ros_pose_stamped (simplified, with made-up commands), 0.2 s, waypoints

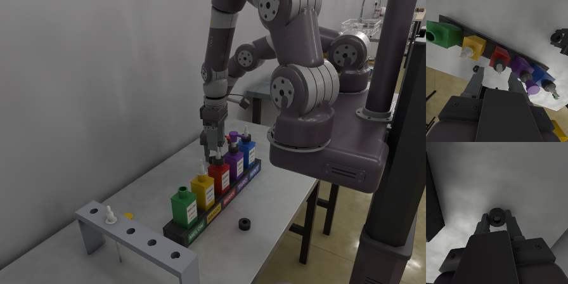R 524 -160 17, 0 0 -100, 94 34 0, 37. L 364 49 235, 0 1 -100, 24 -97 -1, 56. Base. Camera -121 768 688, 50 -73 -46, -83 -56 -3
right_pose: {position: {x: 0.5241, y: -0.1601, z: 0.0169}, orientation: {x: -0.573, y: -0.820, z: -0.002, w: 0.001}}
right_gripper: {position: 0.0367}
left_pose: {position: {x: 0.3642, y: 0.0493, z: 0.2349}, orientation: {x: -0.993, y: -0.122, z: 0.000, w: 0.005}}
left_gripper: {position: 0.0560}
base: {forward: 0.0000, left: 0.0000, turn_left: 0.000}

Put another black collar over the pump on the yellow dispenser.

right_pose: {position: {x: 0.5240, y: -0.1599, z: 0.0168}, orientation: {x: -0.573, y: -0.820, z: -0.002, w: 0.000}}
right_gripper: {position: 0.0267}
left_pose: {position: {x: 0.3632, y: 0.0414, z: 0.2152}, orientation: {x: -0.992, y: -0.122, z: 0.001, w: 0.001}}
